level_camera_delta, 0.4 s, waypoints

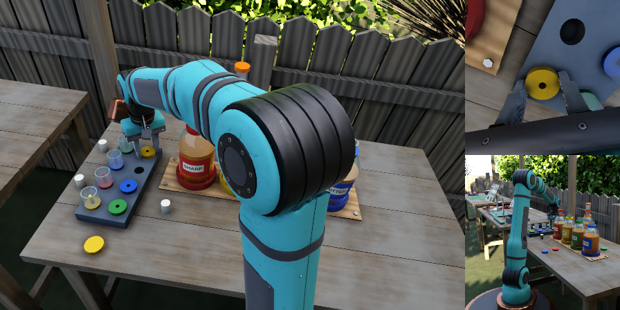R -202 646 669, 0 100 0, -84 0 -54, 43. Camera 691, 6 69 72, 100 -9 0

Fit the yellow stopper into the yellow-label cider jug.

R500485500500500500488
